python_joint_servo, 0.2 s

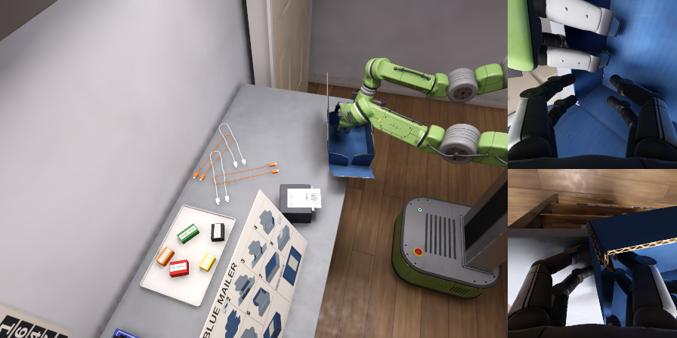R joints -5 0 51 54 48 -113 -51, 586 -105 18, 20 21 -96, -10 98 19, 15, tips 19 -12 143, 18 19 145, -18 22 145, -18 -4 144. L joints -13 7 56 36 56 -86 -41, 638 -56 71, 31 -58 -75, -13 76 -64, 48, tips 18 32 147, 18 -32 146, -18 -32 147, -18 31 147. Torso joints 692. Base. Camera 579 966 1036, 27 -55 -79, -94 -32 -9
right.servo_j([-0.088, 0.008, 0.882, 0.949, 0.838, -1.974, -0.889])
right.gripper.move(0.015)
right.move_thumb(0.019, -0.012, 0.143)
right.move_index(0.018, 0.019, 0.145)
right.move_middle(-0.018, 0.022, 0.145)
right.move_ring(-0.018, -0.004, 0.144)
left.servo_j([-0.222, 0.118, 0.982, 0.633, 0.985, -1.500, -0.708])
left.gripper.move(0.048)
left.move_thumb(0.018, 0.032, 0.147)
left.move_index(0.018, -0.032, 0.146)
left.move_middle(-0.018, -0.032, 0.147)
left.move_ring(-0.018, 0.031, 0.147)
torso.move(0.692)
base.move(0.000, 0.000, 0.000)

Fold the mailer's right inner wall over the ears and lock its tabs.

right.servo_j([-0.087, 0.013, 0.874, 0.943, 0.837, -1.969, -0.895])
right.gripper.move(0.019)
right.move_thumb(0.018, -0.017, 0.145)
right.move_index(0.018, 0.018, 0.145)
right.move_middle(-0.018, 0.020, 0.145)
right.move_ring(-0.018, -0.001, 0.143)
left.servo_j([-0.232, 0.127, 0.964, 0.623, 0.953, -1.491, -0.710])
left.gripper.move(0.033)
left.move_index(0.018, -0.015, 0.144)
left.move_ring(-0.018, 0.032, 0.147)
